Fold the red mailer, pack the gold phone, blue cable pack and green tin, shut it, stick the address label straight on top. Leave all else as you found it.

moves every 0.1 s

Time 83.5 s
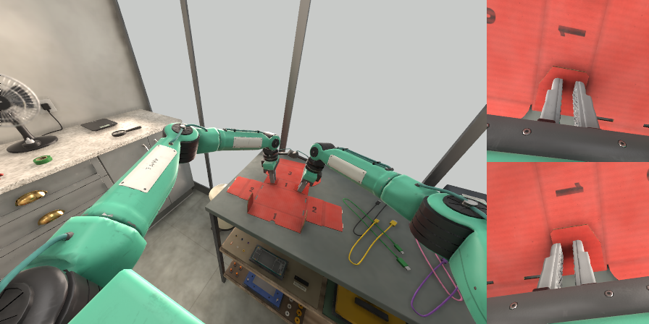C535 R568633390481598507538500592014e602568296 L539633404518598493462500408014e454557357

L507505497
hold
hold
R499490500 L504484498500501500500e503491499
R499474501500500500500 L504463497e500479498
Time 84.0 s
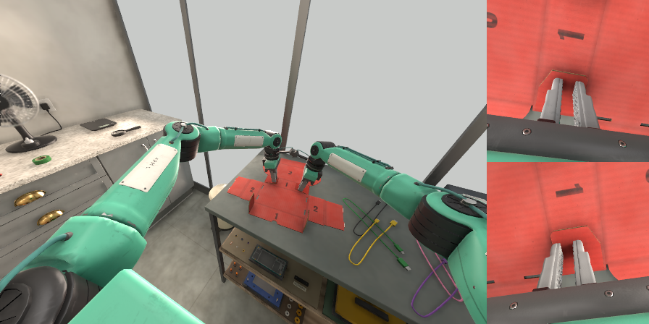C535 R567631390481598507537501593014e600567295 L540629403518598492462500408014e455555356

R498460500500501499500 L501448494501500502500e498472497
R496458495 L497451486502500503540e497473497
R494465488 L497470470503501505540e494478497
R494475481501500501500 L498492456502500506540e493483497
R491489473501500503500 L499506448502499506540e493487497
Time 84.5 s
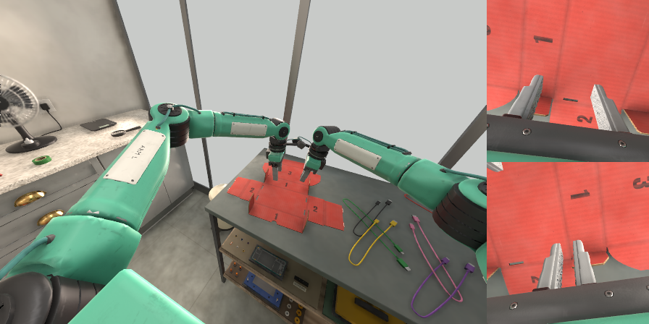C535 R565615385482598508538500592014e605557293 L539614389510599496462500408071e451542355

R490500467502500505500e532498482 L498509447503497505540e495487497
R492513467502500505500 L496510448504496505529e497488497
R495521473501500504540 L495511449503495505500e502489497
R499531483500500502540 L497517450503495504500e508494498
R503535492500500501540 L500521454502495504500e514498499
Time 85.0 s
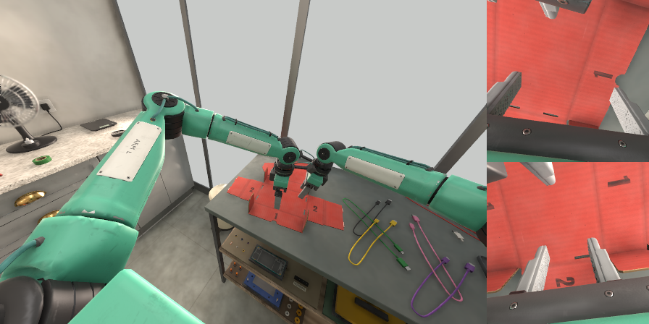C535 R562625372476597510539500592054e619559286 L538622363502600503469504405110e449535353

R503531497500500500500 L504525462501497503500e518506501
R501523499 L508527473e520511502
R500518499 L506527486e517514502
R500516499 L502523495
R500510499 L500514500500500500500
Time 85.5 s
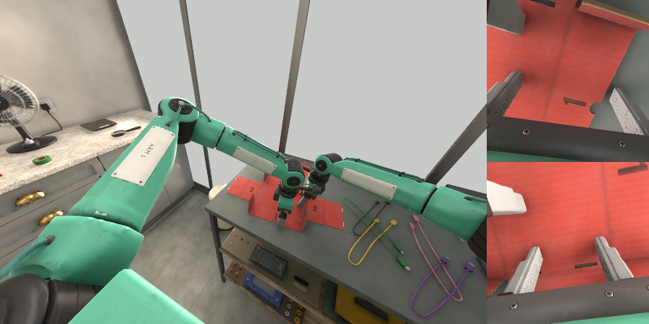C535 R562634373476596510538500592066e619566286 L540635354499600504471503404110e457539354

L500505500
hold
hold
L502501505
L504500509
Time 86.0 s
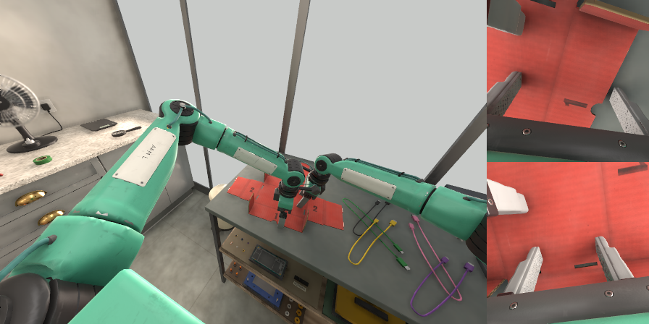C535 R563634373476596510538500592066e619566286 L541635355499600503471502404110e458540355

L504500509
L502500505501499499500
L501498504500499493500
L501496503498500487500
R499509498 L501495503496500484500
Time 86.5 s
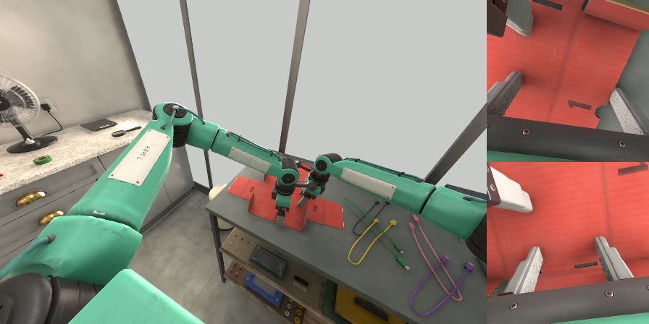C535 R563634373476596510539500592066e619566286 L541634356510599500471503404110e452542356

L502495503496501484500
L504495502497507489500e480510502
L507496501499512494500e495506501
L508495500500514498500
L507494500501511500500
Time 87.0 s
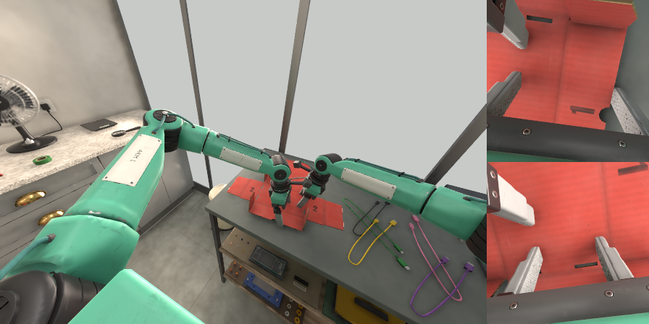C535 R563634373476596510539500592066e619566286 L543633356522597492456503410110e445547356

L504489503502505500500
L503484506503499499500
L503481510502496499500
L503481512501495499500
L503485515500494500500
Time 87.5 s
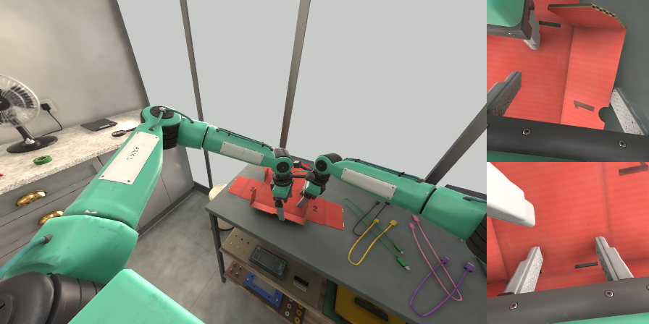C535 R563634373476596511539500592066e619566286 L544626358522597494458504409110e444544356

L504489517499495500500
L506491520498497500500e507499500
L508494521498498501500e512503501
L509500523498498502500e513506501
L508506521497499502500
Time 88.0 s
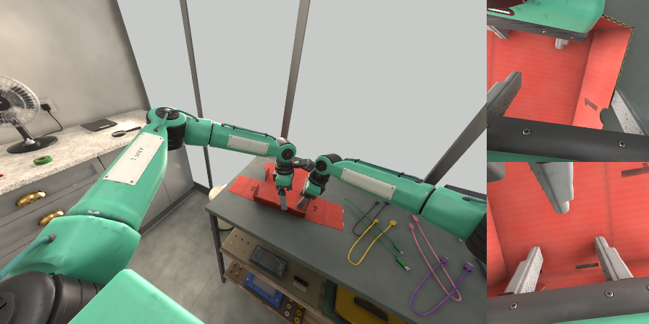C535 R563635373476596511539500592065e619566286 L547623367519597487461495408110e448545356

L506516515
L503525508501499500500
L500527503
L500523502
L500517501e505508501
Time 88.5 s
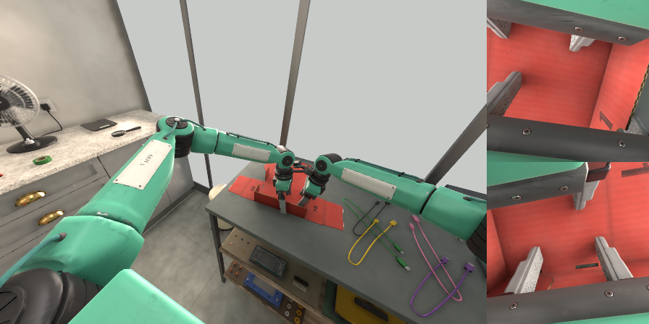C535 R563634373476596511539500592065e619566286 L548633369519597486462494408110e451552357

L500511501e504503500
L500510501
L500510501
hold
hold
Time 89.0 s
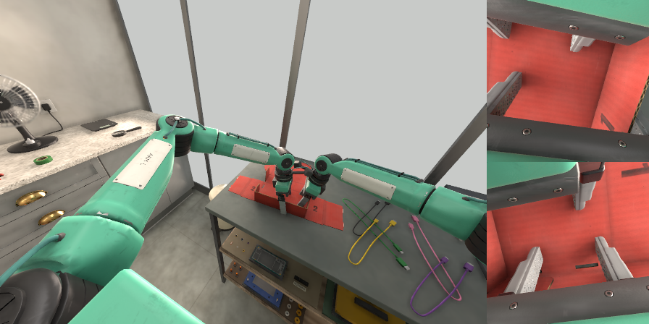C534 R563634374476596511539500592065e619566287 L548634370520597490462498408109e452551358

R500489499
R502469500499500499500
R506452505500502499500e500475500
R510452508499502498500e495475503
R520468518498501496500e484481511
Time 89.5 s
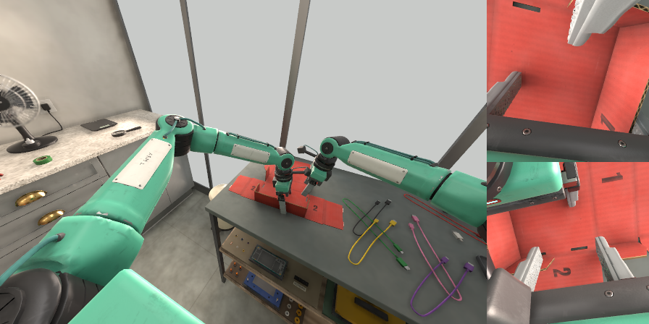C534 R566617376478597509541500591066e619558286 L548634370520597490462498407110e451551357

R529486527496501493518
R532501531496501491500
R528511528496500491500
R517523517497500493500
R507531506498500495500
